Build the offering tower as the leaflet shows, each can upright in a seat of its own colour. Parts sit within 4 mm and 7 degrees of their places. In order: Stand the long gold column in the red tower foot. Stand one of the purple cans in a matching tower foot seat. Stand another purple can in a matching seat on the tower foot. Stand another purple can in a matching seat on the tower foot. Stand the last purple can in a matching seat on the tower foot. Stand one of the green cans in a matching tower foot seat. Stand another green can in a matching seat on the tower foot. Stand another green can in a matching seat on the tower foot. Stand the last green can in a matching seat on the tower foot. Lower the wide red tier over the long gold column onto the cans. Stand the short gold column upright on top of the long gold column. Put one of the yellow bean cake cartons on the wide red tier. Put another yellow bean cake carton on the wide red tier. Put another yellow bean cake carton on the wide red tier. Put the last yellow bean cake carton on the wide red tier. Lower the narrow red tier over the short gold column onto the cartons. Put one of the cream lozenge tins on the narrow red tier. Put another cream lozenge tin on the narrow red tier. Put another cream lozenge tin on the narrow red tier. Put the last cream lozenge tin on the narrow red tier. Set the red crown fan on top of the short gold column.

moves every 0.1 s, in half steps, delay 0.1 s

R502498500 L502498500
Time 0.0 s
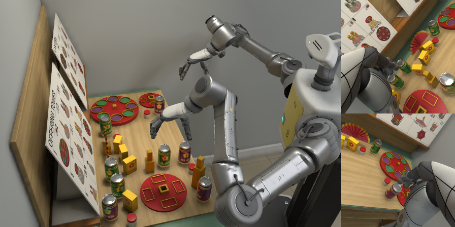C536 R533670555500600500401500516104t509490633i525612635m507613635r489613631e590645628 L506670452500600500599500484104t509510633i525388635m507387635r489387631e550666375

R502496500 L502496500
R502490500e498492500 L502488500e498492502
R502478500e498482500 L502478500e498480502
R504468500e498472500 L504468500e500472500
R504460500e498464498 L504460500e500464502
R502452500e498454498 L502450500e498454502
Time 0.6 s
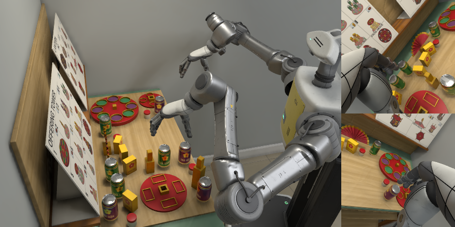C536 R533666555500600500401500516104t509490633i525612635m507613635r489613631e590641628 L506666452500600500599500484104t509510633i525388635m507387635r489387631e550663375

R502444498e498450498 L502444500e498450502
R502440500e498450496 L502440500e496448504
R502452500e498460498 L502452500e498458502
R502460500e498464498 L502460500e498464502
R502462500e498466498 L502462500e498466502
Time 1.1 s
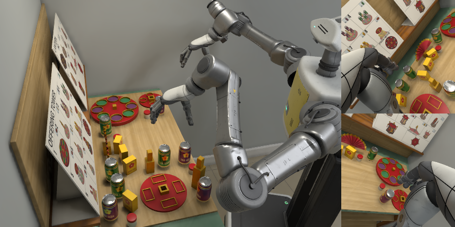C536 R533653555500600500401500516104t509490633i525612635m507613635r489613631e590628628 L506652452500600500599500484104t509510633i525388635m507387635r489387631e549650375

R502464500e498470500 L502464500e498470502
R502464500e498468500 L504462500e500468502
R502458500e498462500 L504458500e500462502
R504454500e498458500 L504454500e500458502
R504452500e498456498 L502454500e498456502
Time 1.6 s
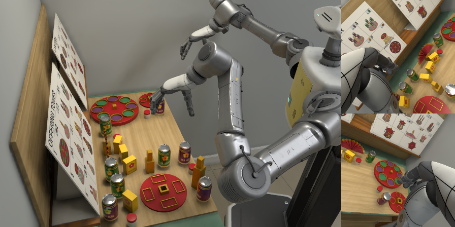C536 R533643555500600500401500516104t509490633i525612635m507613635r489613631e590618628 L506642452500600500599500484104t509510633i525388635m507387635r489387631e549640375

R502456500e498458498 L502456500e498458502
R502456500e498460498 L502456500e498460502
R502458500e498462498 L502458500e498462502
R502460500e498464498 L502460500e498464502
R502466500e498468500 L504464500e500468502
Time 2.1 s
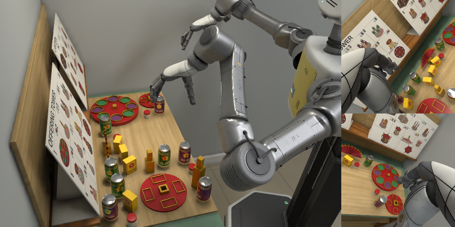C536 R533632555500600500401500516104t509490633i525612635m507613635r489613631e590607628 L506631452500600500599500484104t509510633i525388635m507387635r489387631e549629375

R504460500e498464500 L504460498e500464502
R504454498e498458498 L502452500e500458502
R502454498e498460498 L502454500e500458504
R502456500e498462498 L502458500e498460502
R502462500e498466500 L502462500e498466502
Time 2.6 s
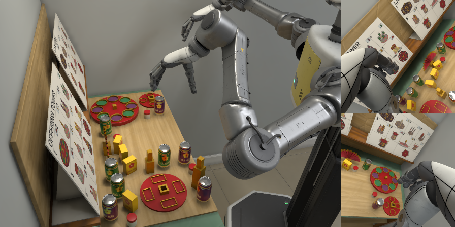C536 R533621555500600500401500516104t509490633i525612635m507613635r489613631e590597627 L506621452500600500599500484104t509510633i525388635m507387635r489387631e549618375

R502462500e498466500 L504460500e498466502
R504464500e498466500 L504462500e500466502
R504468500e500466502 L504468500e502468500
R504478500e500476500 L502478500e502478500
R502488500
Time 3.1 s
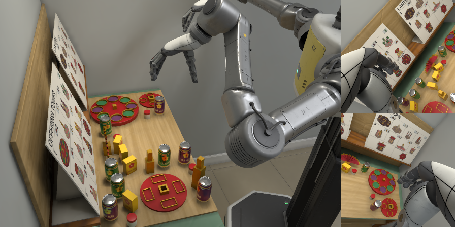C536 R533612555500600500401500516104t509490633i525612635m507613635r489613631e590587628 L506611452500600500599500484104t509510633i525388635m507387635r489387631e550608375

hold
hold
hold
hold
hold
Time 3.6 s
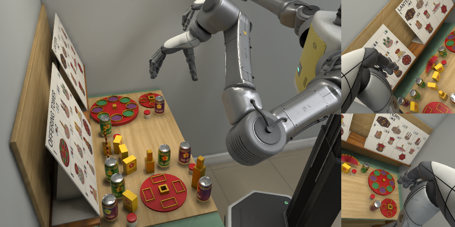C536 R533611555500600500401500516104t509490633i525612635m507613635r489613631e590585628 L506610452500600500599500484104t509510633i525388635m507387635r489387631e550607375

B501499505
B504498516
B508497530
B512496543
B516495554
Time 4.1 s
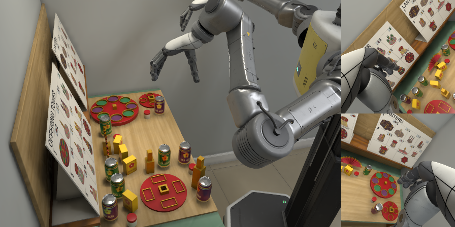C536 R529611550500600500401500512104t509490633i525612635m507613635r489613631e582585626 L507610447500600500599500488104t509510633i525388635m507387635r489387631e553607371

B518494564
B520493571
B521493576
L506496500 B522493577
B521493576
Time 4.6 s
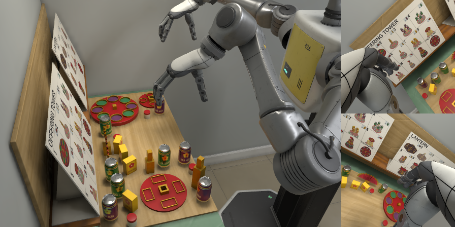C536 R508611523500600500401500488104t509490633i525612635m507613635r489613631e543585608 L511610417500600500599500512104t509510633i525388635m507387635r489387631e575607354

B520493574
B519494567
B517495559
R504498502 B514495549
B510496537
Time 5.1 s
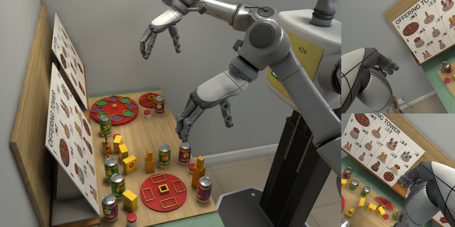C536 R495611488500600500407500464104t509490633i525612635m507613635r489613631e506585580 L524610386500600500593500537104t509510633i525388635m507387635r489387631e601607342

B506498522
B502499509
hold
hold
hold
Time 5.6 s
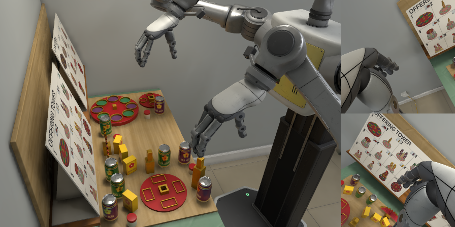C536 R493611478500600500410500457104t509490633i525612635m507613635r489613631e497585570 L529610378500600500590500543104t509510633i525388635m507387635r489387631e610607340

hold
hold
hold
hold
hold
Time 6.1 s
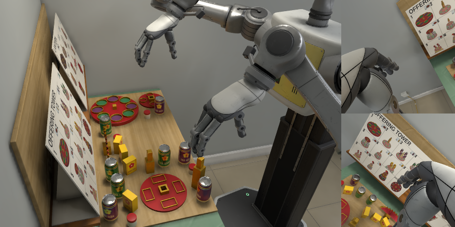C536 R492611478500600500410500457104t509490633i525612635m507613635r489613631e497585570 L529610378500600500590500543104t509510633i525388635m507387635r489387631e610607340

R498502504496504494500
R494506506490508490500
R490510510486510484500
R488510512486510482500
R484512516484514480500
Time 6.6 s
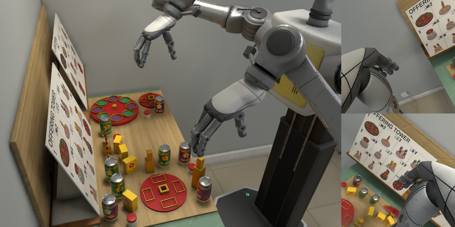C536 R492612478507600494408504461104t509490633i525612635m507613635r489613631e498588573 L529610378500600500590500543104t509510633i525388635m507387635r489387631e610607340

R482512518482516476500
R480512520480518476500
R478512522480518476500
R479512526480520476500
R477512530480520474500
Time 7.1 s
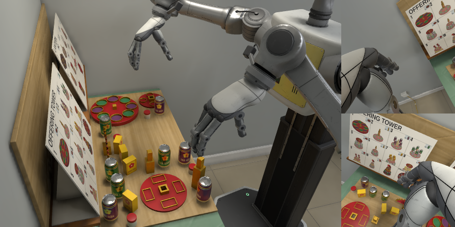C536 R487615482524594476405517472104t509490633i525612635m507613635r489613631e502594584 L529610378500600500590500543104t509510633i525388635m507387635r489387631e610607340

R477514532480522474500
R475514534478522476500
R475512536480522478500
R475512540480522476500
R477514540480524476500
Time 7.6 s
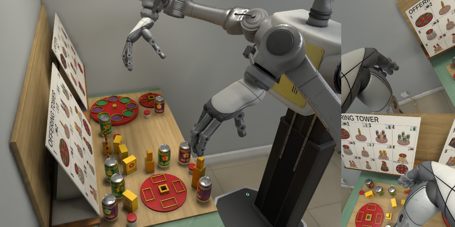C536 R480619490537580453407534486104t509490633i525612635m507613635r489613631e510600596 L529610379500600500590500543104t509510633i525388635m507387635r489387631e610607340

R475516544480524478500
R475516546482524478500
R477516550482524476500
R477518552480524478500
R479518554480524478500
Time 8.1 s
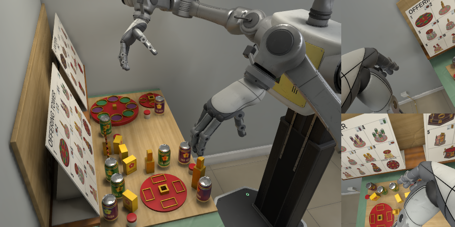C536 R473622501539561431415552497104t509490633i525612635m507613635r489613631e521603607 L529610379500600500590500543104t509510633i525388635m507387635r489387631e610607340

R481520554482526478500
R483520554482526478500
R485522556482526478500
R487524558480524478500
R489528558480524480500
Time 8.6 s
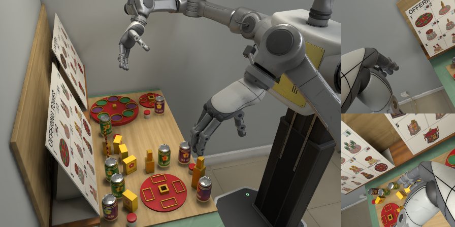C536 R467627515531540414427568505104t509490633i525612635m507613635r489613631e533605617 L529610379500600500590500543104t509510633i525388635m507387635r489387631e610607340

R491530558482524480500
R497532556482524478500
R499534552480526478500
R503538550480524478500
R505540548480524478500
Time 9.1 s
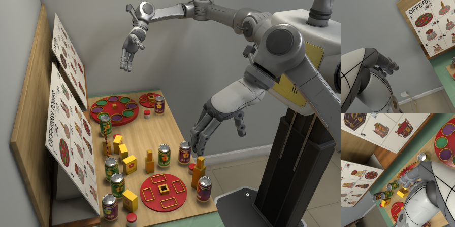C536 R464634530516519403442582506104t509490633i525612635m507613635r489613631e545612624 L529610379500600500590500543104t509510633i525388635m507387635r489387631e610607340

R509544544480524478500
R513546538478524478500
R517548532478522478500
R521552528478522478500
R522554520478522480500
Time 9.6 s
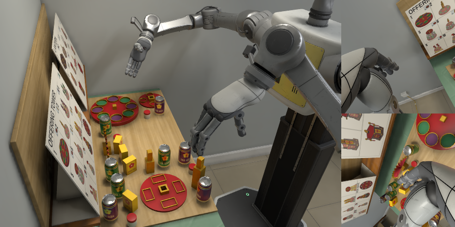C536 R465646541496498400461592500104t509490633i525612635m507613635r489613631e557625628 L529610379500600500590500543104t509510633i525388635m507387635r489387631e609607340

R524554514478522480500
R524554510478522478500
R526554505478522478500
R528554497478524480500
R528552493478524480500
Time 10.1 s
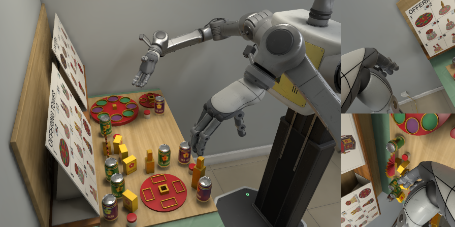C536 R470660545474481405477596486104t509490633i525612635m507613635r489613631e571639627 L529610379500600500590500543104t509510633i525388635m507387635r489387631e609607340

R526550490478522480500
R526550486478522478500
R524548480478524478500
R524544476478524478500
R521542474480524478500
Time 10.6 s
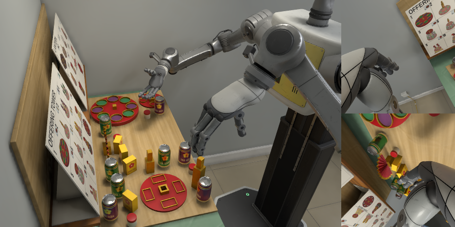C536 R475673542450469419491595470104t509490633i525612635m507613635r489613631e583652623 L529610379500600500590500543104t509510633i525388635m507387635r489387631e609607340

R519540472480522478500
R517538468480522478500
R515534464480524478500
R513530460480524478500
R511528458480522478500
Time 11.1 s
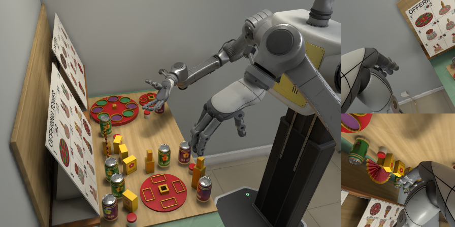C536 R478684535428467438500588452104t509490633i525612635m507613635r489613631e590662616 L529610379500600500590500543104t509510633i525388635m507387635r489387631e609607340

R507524456480522476500
R503522454482522474500
R501516452482522474500
R499512450482522476500
R497508448482522476500
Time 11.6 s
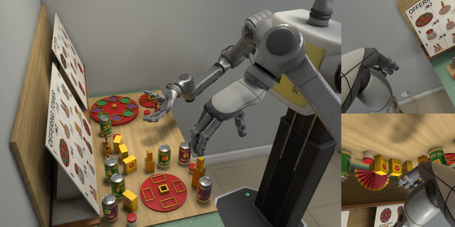C536 R478691524412475461506577436104t509490633i525612635m507613635r489613631e587668611 L529610378500600500590500543104t509510633i525388635m507387635r489387631e609607340

R495504448482522474500
R491498448480522474500e440510477
R487494448480520474500e439516469
R487488448482520474500e437516465
R485484450482520474500
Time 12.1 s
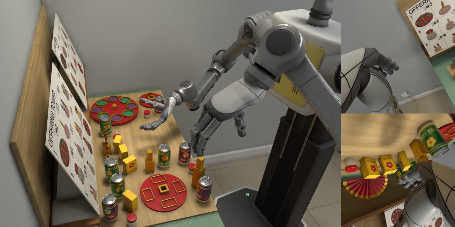C536 R475692511402490483507562422104t509490633i525612635m506613635r489613631e574671605 L529610378500600500590500543104t509510633i525388635m507387635r489387631e609607340

R483478452482522474500
R483474452482522474500
R485470454482522474500
R485466458480522474500
R487464462480522474500
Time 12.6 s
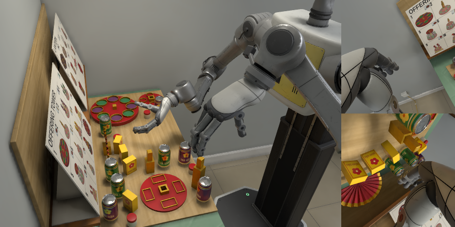C536 R470688499401512503503547412104t509490633i525612635m506613635r489613631e560677593 L529610378500600500590500543104t509510633i525388635m507387635r489387631e609607340

R487462464482522474500
R489460466482522474500
R491458468482522474500
R497458470482522474500
R501456472482522474500
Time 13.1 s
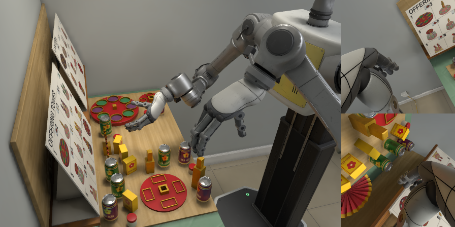C536 R467680490408536518494531405104t509490633i525612635m506613635r489613631e548681577 L529610378500600500590500543104t509510633i525388635m507387635r489387631e609607340

R505458474482520474500
R508458476484518476500
R512462478486516478500
R514464480488514478500
R514470482490512480500
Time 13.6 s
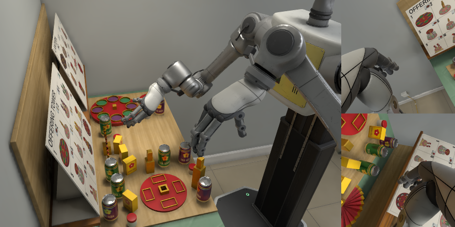C536 R468670484422558525483519403104t509490633i525612635m506613635r489613631e539682559 L529610378500600500590500543104t509510633i525388635m507387635r489387631e609607340

R512476486492510486500
R508484494494506492500
hold
hold
hold
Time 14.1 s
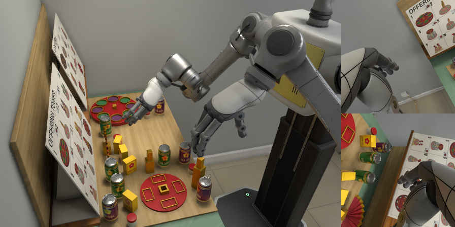C536 R471666480431568526478514404104t509490633i525612635m506613635r489613631e536682550 L529610378500600500590500543104t509510633i525388635m507387635r489387631e609607340

hold
hold
R502498502
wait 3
Rr500491501
R502498502r499460495
Ri501500500r500434467
